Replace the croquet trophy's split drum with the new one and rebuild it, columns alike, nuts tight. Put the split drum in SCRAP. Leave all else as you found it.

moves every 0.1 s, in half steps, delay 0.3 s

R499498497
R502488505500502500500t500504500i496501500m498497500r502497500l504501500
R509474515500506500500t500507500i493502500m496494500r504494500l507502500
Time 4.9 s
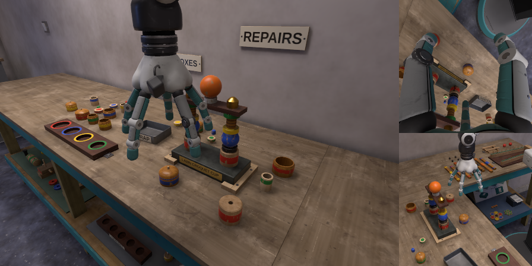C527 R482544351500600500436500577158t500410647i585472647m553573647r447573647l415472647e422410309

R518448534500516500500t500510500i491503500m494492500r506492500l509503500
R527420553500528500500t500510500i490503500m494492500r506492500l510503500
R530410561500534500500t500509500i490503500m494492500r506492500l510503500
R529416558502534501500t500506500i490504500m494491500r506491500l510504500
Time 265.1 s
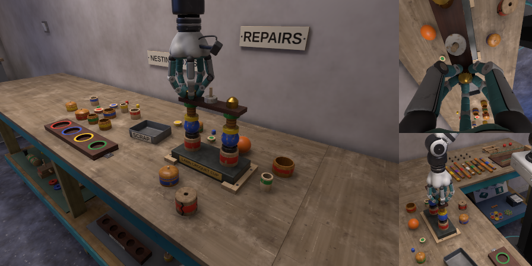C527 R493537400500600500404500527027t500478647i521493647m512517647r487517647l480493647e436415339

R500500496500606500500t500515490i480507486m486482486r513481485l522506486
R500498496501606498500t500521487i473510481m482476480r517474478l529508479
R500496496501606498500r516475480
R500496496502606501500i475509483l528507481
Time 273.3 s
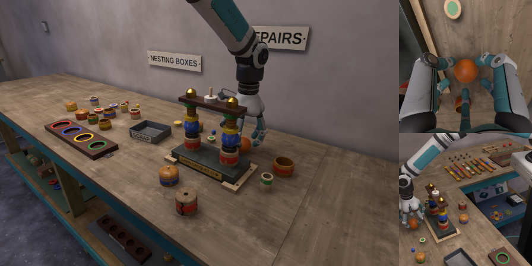C527 R534579408500600500599500484068t500458646i541487646m525534646r475534647l460487647e468459355

Rt500504500i496501500r503496500l505501500
Rt500504500i496501500m497496500r503496500l504502500
Rt500504500i496501500r503496500l504502500
Rt500504500i496502500m497496500r503496500l505502500
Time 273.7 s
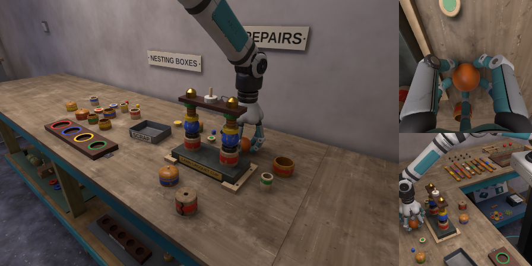C527 R534584408500600500599500484057t500463646i536488646m521529646r478530647l466489647e468462355

Rt500499500i501500500m501500500r503496500l500500499
Rt500503499i495502498m497495498r503495498l505502498
Rt500508497i489504496m493490495r506491495l511504495
Rt500512495i483506493m490486493r509488493l516505493
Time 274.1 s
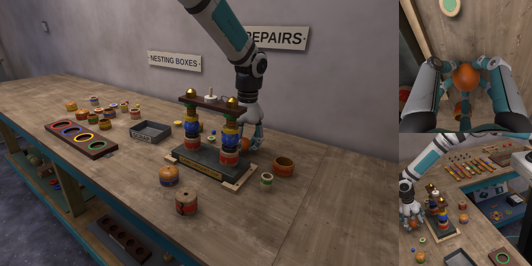C527 R534584408500600500599500484050t500467647i533489647m520527647r481526647l469490647e468462355

R499494497l515505494
R499478497i485505494
R499456497500496500500t500510496
R499422497500490500500
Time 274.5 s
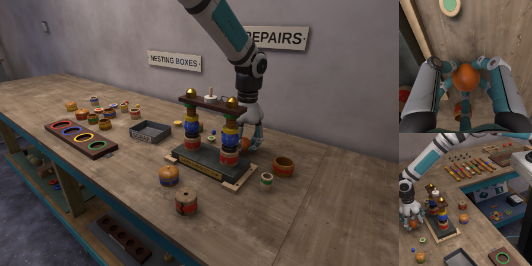C527 R534584408500600500599500484047t500468646i532489646m519526646r482525646l471490646e468462355

R494394493500484500500
R487376490500478500500
R478374484500474500500
R468376478500470500500
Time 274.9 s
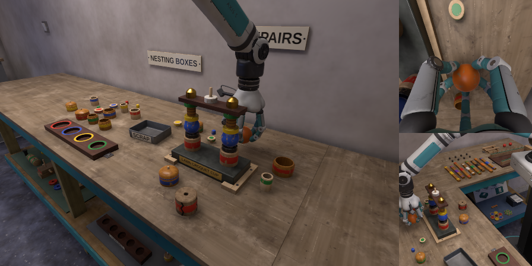C527 R534572408500600500599500489047t500468646i532489646m519526646r482525646l471490646e467456354

R456382470499468502500
R443392460499468502500
R435402455499472502500
R432420456499478502500
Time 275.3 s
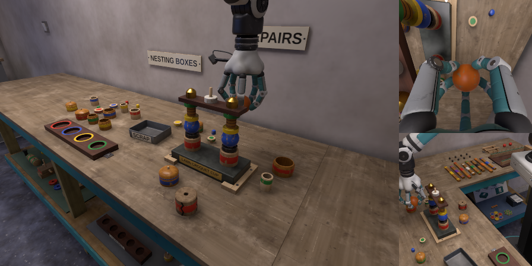C527 R528545404501600500600499509047t500468646i532489646m519526646r482525646l471490646e459437348

R438440458499482502500
R448460465499488502500
R460476472500492500500
R474492480
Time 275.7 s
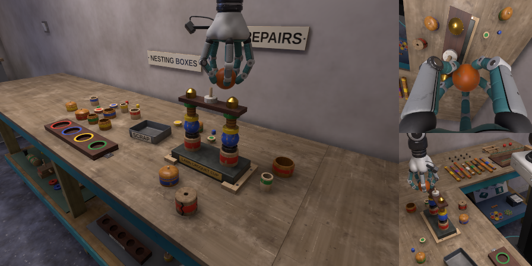C527 R514526395500600501596500528047t500468646i532489646m519526646r482525646l471490646e445419338

R484500487499498502500
R492502492
R497500497
hold
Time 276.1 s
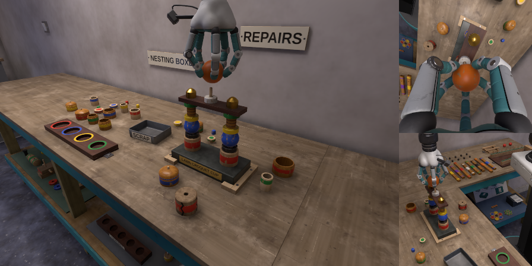C527 R507522390500600501594500533047t500468646i532489646m519526646r482525646l471490646e437412332

hold
hold
R500508496
R500516496
R500524496
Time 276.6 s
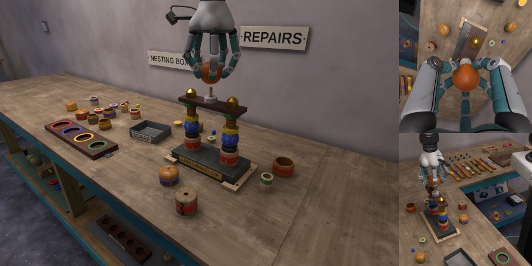C527 R506522390500600500594500534047t500468646i532489646m519526646r482525646l471490646e437412332

R499526497
R499526497
R499524497
hold
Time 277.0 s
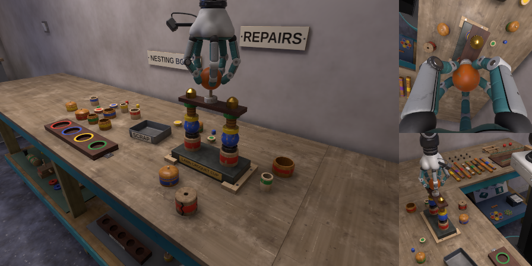C527 R506526390499600500594500534047t500468646i532489646m519526646r482525646l471490646e438413332

R499502497
hold
hold
R499500497500498500500t500505498i492502497m496493497r504494497l507502497
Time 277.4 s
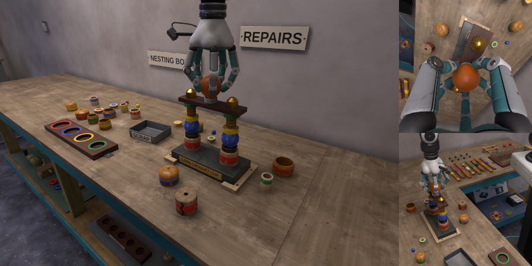C527 R506531390499600500594500534047t500468646i532489646m519526646r482525646l471491646e440414334

Rt500499500i499500500m500499500r500499500l501500500
Ri501500500m500501500r500501500l499500500
Rm500501500
Rt500499500i501500500m500501500r500501500l499500500
Rm501500500r499501500
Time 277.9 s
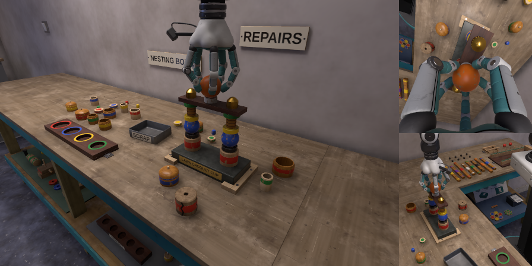C527 R506531390500600500594500535049t500467646i533489646m519527646r482525646l470490646e440414334

Rt500495500i505498500m503503500r497504500l495498500
R500494496t500491500i508497500m505506500r493508500l491497500
R500478496i508498500m505507500r494508500l490497500
R499460497t500494500i505499500r495506500
R500444496i501500500
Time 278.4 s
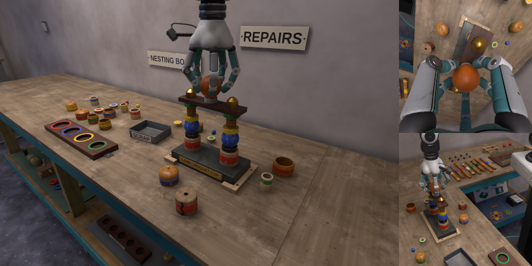C527 R506531390500600500594500535053t500465646i535488646m521528646r481527647l468490646e440414334

R496440489
R486456461500494500500
R475480431500488500500
R467504403500482500500
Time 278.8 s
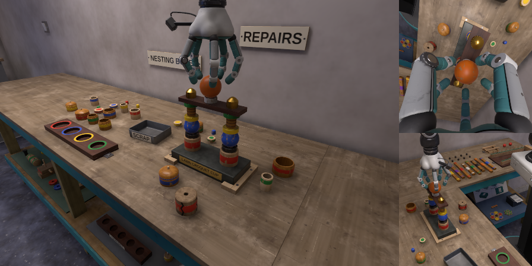C527 R506523389500600500594500535071t500456646i542486646m525535647r474535647l459487646e437412332

R461524388500476500500
R460548389500472500500
R463570399498468499500
R471590416498464499500
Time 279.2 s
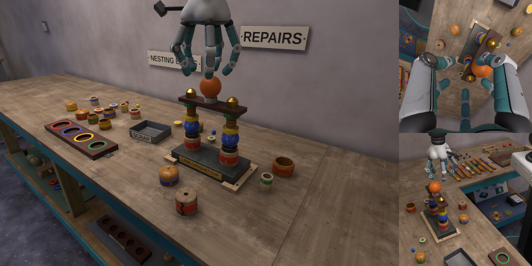C527 R501518376500600500591500542072t500456646i542487646m526535647r474536647l458487646e430406323

R476604433498462499500
R484616452498466499500
R490620467500470500500
R493612482500474500500
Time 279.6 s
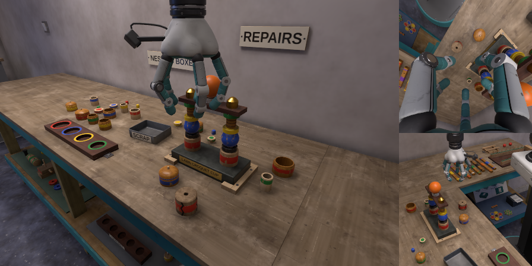C527 R494533355500600501578499563072t500456646i542487646m526535647r474536647l458487646e427404316

R496596489500480500500
R498574495500488500500
R499554497501492498500
R499534497
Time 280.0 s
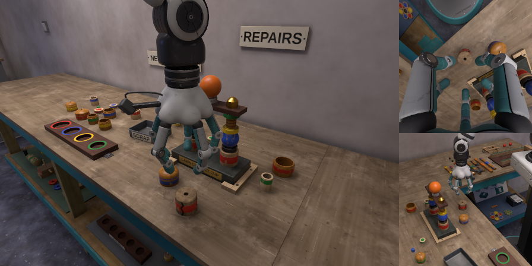C527 R491559347500600500561500579072t500456646i541487646m526535647r474536647l458487646e441411322

R499520497500498500500
R498510499500498500500
hold
hold
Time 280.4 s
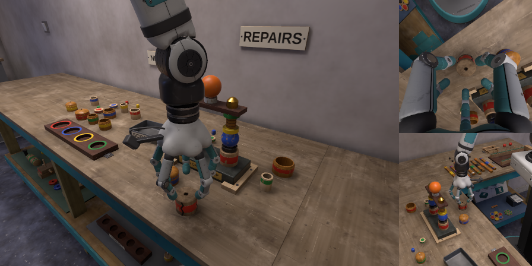C527 R491572347500600500555500583072t500456646i541487646m526535647r474536647l458487646e451418327

R499498497
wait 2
R501512498t500501500i499500500m499499500r501498500l501500500
R499526497t500504500i496501500m497496500r503496500l504501500
R499530497r503496500
